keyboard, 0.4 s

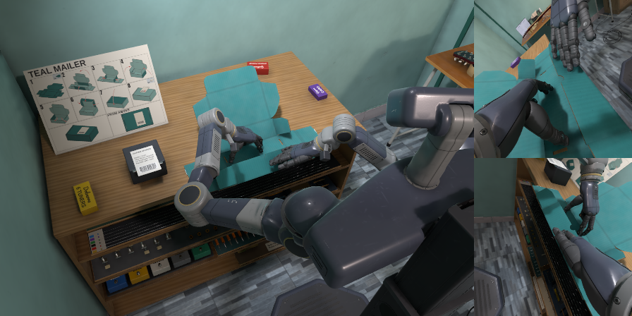R 221 982 802, 3 99 -16, -92 9 39, 28, tips 56 104 74, 27 144 97, 5 151 106, -9 142 101, -41 125 82. L 42 994 901, 2 100 3, -89 3 -46, 96, tips 14 12 122, 24 -106 124, 4 -107 125, -10 -40 66, -22 -39 60. Base. Camera 1839, 1 75 66, 100 -1 0

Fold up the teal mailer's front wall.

R> middle -1 1 0 ring -4 2 -4 little 0 0 1 L> x8 thumb 2 -4 1 middle 1 1 -1
